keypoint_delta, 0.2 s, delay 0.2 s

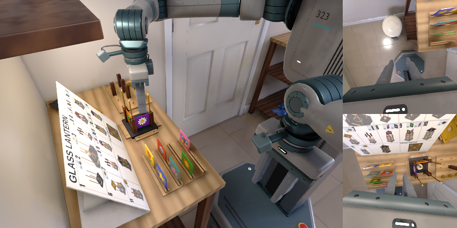R -99 426 522, 0 100 0, -24 0 97, 22. L 224 452 250, 0 100 0, -50 0 86, 46. Base. Camera 630, 0 66 75, 100 1 0

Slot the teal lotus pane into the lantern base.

R521512473514500505487500493 B500500500
